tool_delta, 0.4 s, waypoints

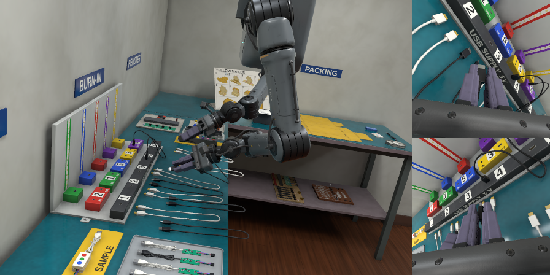R -16 472 1474, -80 56 -21, 15 54 83, 10. L -28 533 1314, -86 50 9, -30 -64 71, 15. Base. Camera 605, 4 30 95, 99 -14 0

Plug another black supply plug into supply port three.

R549479551490485585490 L529533505499501397485 B500500500
